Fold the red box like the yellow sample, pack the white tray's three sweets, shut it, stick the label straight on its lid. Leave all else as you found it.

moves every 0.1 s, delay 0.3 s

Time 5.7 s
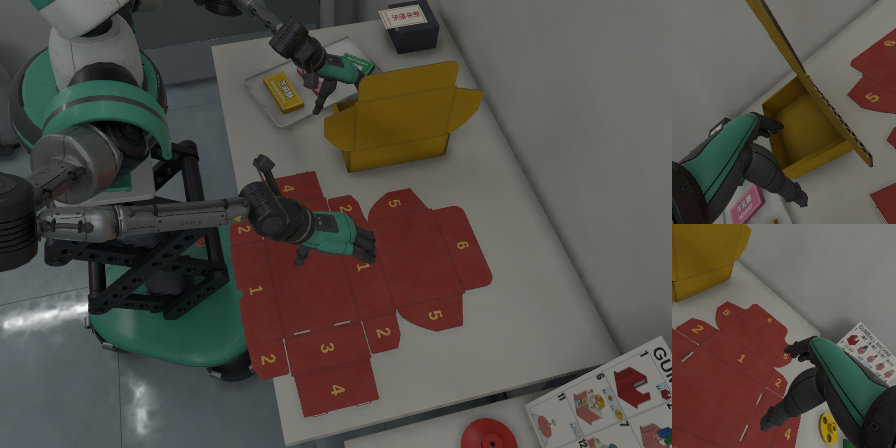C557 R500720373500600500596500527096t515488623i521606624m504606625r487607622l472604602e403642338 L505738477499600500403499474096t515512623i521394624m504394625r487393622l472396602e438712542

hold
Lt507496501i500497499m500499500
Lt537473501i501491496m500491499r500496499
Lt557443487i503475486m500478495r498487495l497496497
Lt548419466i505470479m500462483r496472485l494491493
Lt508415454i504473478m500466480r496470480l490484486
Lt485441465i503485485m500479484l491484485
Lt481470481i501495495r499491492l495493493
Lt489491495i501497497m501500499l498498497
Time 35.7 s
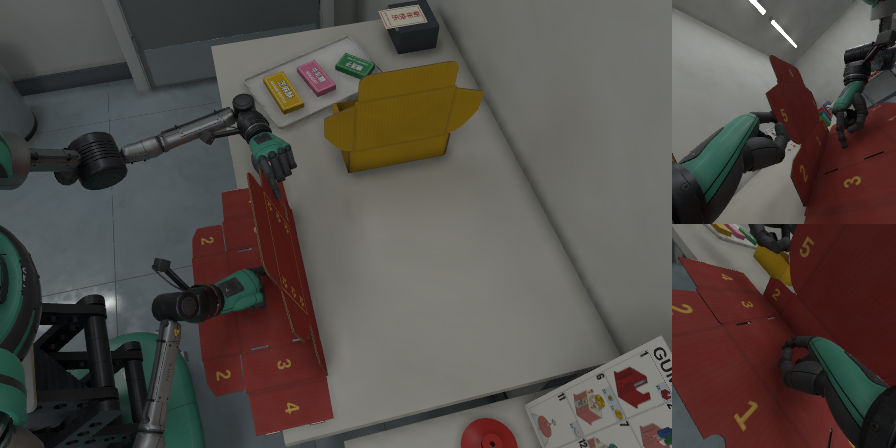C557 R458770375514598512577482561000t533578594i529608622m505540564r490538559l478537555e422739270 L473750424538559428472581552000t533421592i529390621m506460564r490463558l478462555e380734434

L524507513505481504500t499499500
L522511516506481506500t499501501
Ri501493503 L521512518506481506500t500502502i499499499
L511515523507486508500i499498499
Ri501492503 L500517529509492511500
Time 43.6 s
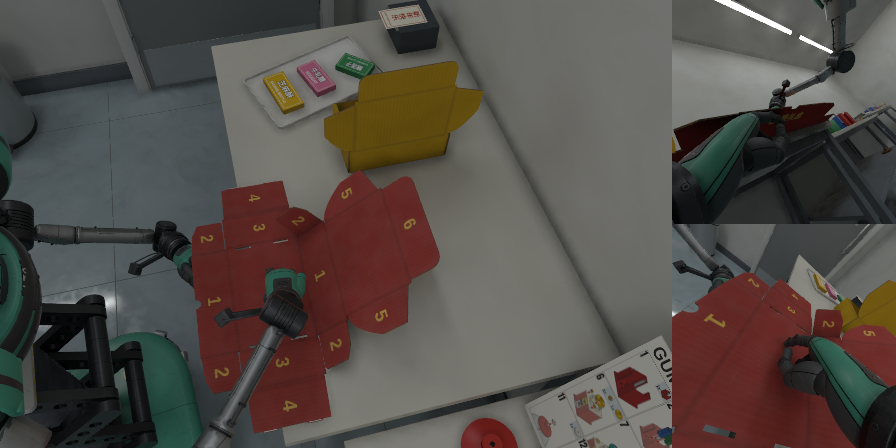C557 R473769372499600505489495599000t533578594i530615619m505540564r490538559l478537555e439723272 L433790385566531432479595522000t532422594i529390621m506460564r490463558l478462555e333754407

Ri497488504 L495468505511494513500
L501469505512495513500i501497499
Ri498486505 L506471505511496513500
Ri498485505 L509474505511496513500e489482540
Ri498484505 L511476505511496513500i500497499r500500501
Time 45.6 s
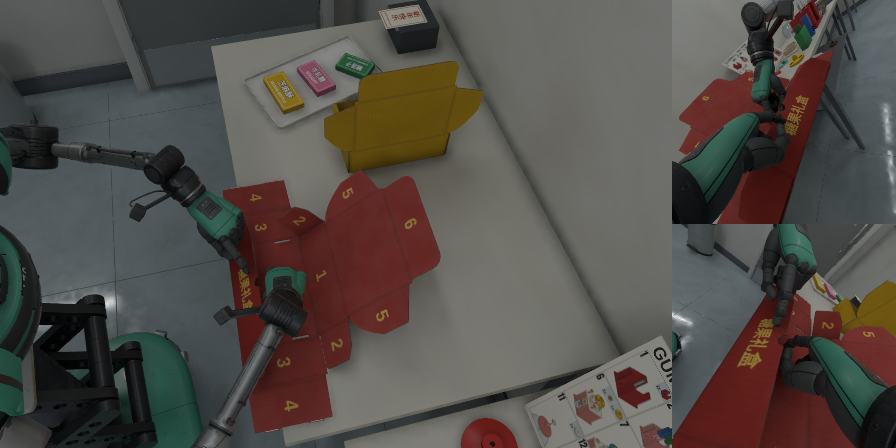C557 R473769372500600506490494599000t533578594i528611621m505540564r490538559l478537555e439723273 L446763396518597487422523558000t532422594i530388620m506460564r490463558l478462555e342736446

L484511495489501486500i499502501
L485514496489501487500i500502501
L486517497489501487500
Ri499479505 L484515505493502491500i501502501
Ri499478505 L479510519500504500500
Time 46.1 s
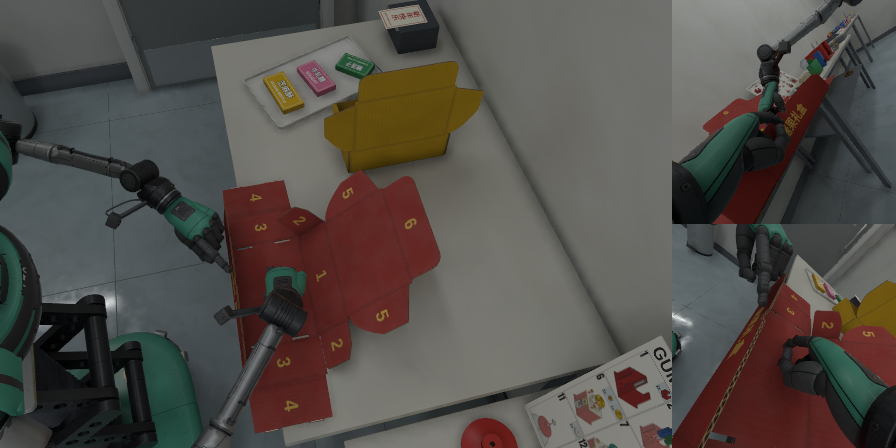C557 R473769373499600506490494599000t533578594i529611621m505540564r490538559l478537555e440723273 L438764393541586470432551552000t532422594i526388621m506460564r490463558l478462555e323731447

L475506531506506508500i502501500e488473520
L473504537509507512500e492462531
L479503531508505510500i501499499e495467525
L490502516504503506500e499483512
Ri500478506
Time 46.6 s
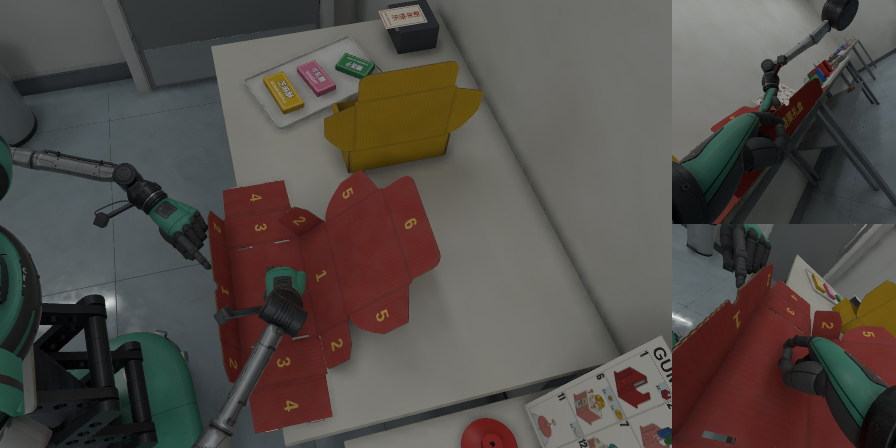C557 R473769373499600506490494599000t533578594i529611621m505540564r490538559l478537555e440723273 L426770401544582463438558554000t532422594i528391622m506460564r490463558l478462555e311724446

L501500500
hold
L503501512501500501500
Ri499479505 L507504533503500503500
L511505546504500505500
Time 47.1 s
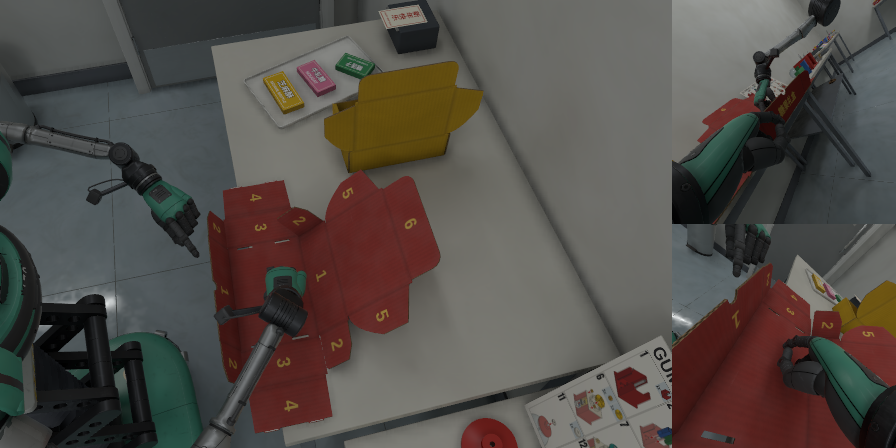C557 R473769373499600506490494599000t533578594i529611621m505540564r490538559l478537555e439723273 L421770407537587466437550559000t532422594i528390621m506460564r490463558l478462555e311720449

L514504548505500505500
L520502538505500505500
L529498523504500504500e530499514
L536496510503504503500
L540496504502510502500
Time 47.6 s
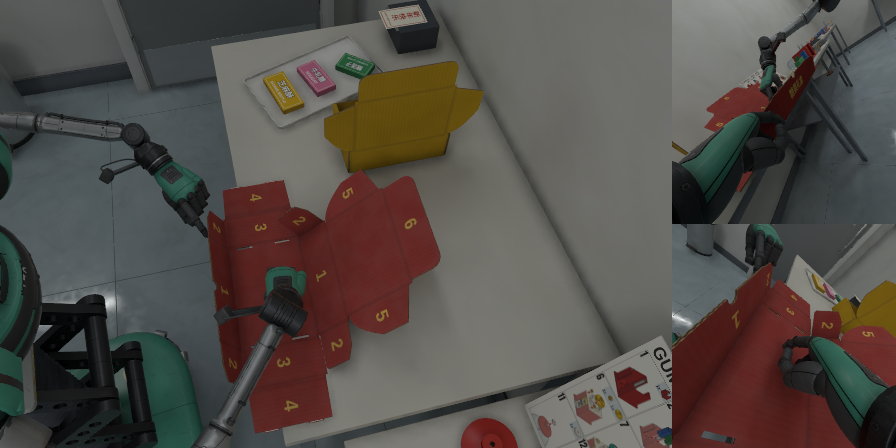C557 R473769373499600506490494599000t533578594i529610622m505540564r490538559l478537555e439723273 L425772424532590470434544562000t532422594i528390621m506460564r490463558l478462555e316719452

Ri500479504 L540496497502515501500
L537495490502518501500
Ri500479504 L531494483502518501500
L525493477502517501500
L517493472502517501500i500499500
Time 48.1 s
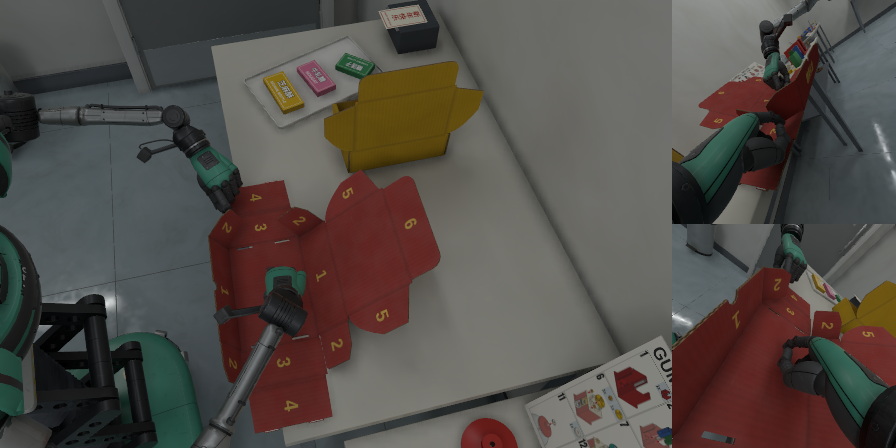C557 R473769373500600506490494599000t533578594i529610621m505540564r490538559l478537555e439723273 L442771429523593471442538572000t532422594i529391621m506460564r490463558l478462555e338725455

Ri499478505 L508493468502516501500
L498495468502514501500
L488499471502513501500i501498500
L493500486500507500500
L509499511498496500500
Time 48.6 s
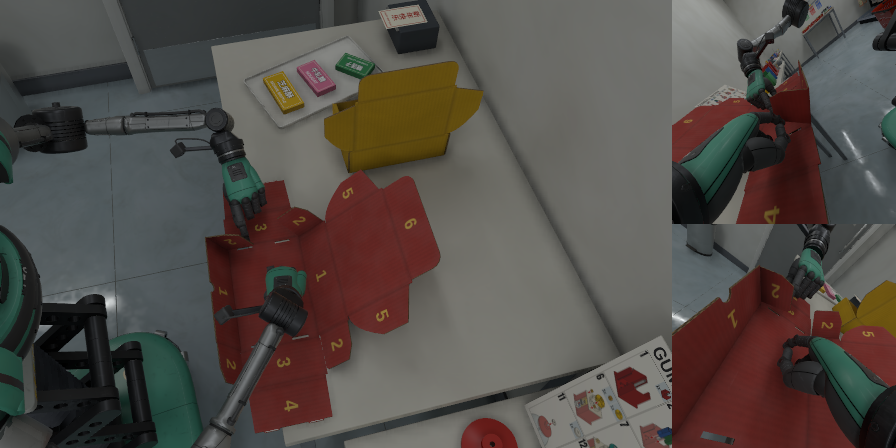C557 R473769373499600506490494599000t533578594i529610621m505540564r490538559l478537555e439723273 L452767416512594468468534588000t532422594i528391622m506460564r490463558l478462555e360729451

L520494523499487500500i501500500
L519488519501483500500
L512485514501482500500i501500499
Ri499478506 L503486514498483498500i500500499e479494510
L494491518495485496500
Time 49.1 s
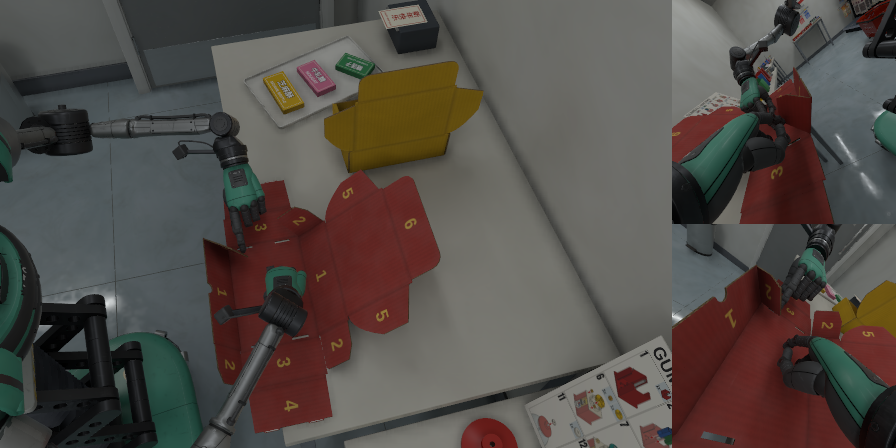C557 R473769373499600506490494599000t533578594i529610621m505540564r490538559l478537555e439723273 L453766413510594468470534589000t532422594i529389622m506460564r490463558l478462555e362729450

Ri499477506 L486495524491486493500i499500500
L481499526489487492500
L479502525489488491500
Ri499478505 L479505522489489490500
L478509519490488490500
